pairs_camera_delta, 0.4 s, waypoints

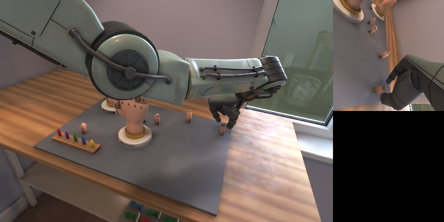R 199 36 695, 23 72 66, -57 -45 69, 15, tips 19 32 148, 20 80 150, 8 53 89, -13 49 79. Base. Camera 1206, 6 -85 -52

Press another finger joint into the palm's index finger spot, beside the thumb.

position x=-1 y=+14 z=+8 rotation rx=+0.0 ry=-0.4 rz=-0.3 grip=-1 thumb thumb_x=+0 thumb_y=+0 thumb_z=+0 index index_x=+0 index_y=+0 index_z=-1 middle middle_x=+0 middle_y=+0 middle_z=+0 ring ring_x=+0 ring_y=+0 ring_z=-1 | base forward=+0 left=+0 turn_left=+0.0
